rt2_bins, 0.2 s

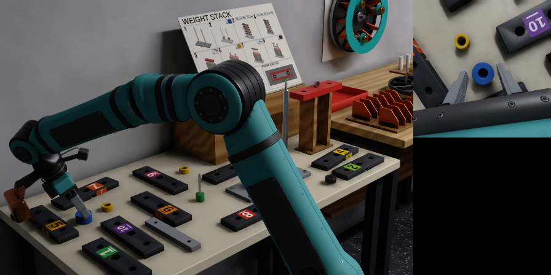R 794 223 39, -9 -43 -90, -98 20 0, 53. Camera -451 761 719, 74 -57 -35, -61 -79 -3

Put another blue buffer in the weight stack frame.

0 128 128 120 128 128 128 132
